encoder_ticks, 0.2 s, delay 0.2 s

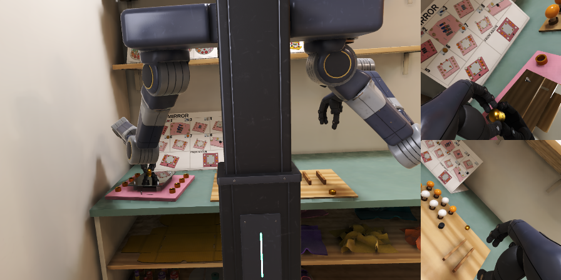R joints 89 45 -64 123 60 -84 -4, 417 -310 254, 14 4 -99, 96 26 14, 50, tips 15 14 124, 24 79 126, 6 79 125, -10 41 66, -22 39 60. L joints 38 44 -11 50 39 -71 -60, 592 418 59, 2 1 -100, -90 43 -1, 22, tips 16 -28 124, 24 -66 125, 6 -65 124, -10 -42 57, -22 -40 51. Torso joints 621. Base. Camera -778 53 460, 98 6 -20, 5 -100 -6
3066,2562,1315,3444,2729,1087,2004,50,15,14,124,24,79,126,6,79,125,-10,41,66,-22,39,60,2483,2545,1919,2616,2495,1237,1366,22,16,-28,124,24,-66,125,6,-65,124,-10,-42,57,-22,-40,51,621,0,0,2048

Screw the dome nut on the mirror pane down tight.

3066,2562,1315,3443,2728,1087,2004,50,15,14,124,24,80,126,6,79,125,-10,41,66,-22,39,60,2387,2416,1955,2814,2129,1351,1984,22,16,-28,124,24,-65,125,6,-65,124,-10,-41,58,-22,-40,51,621,0,0,2048
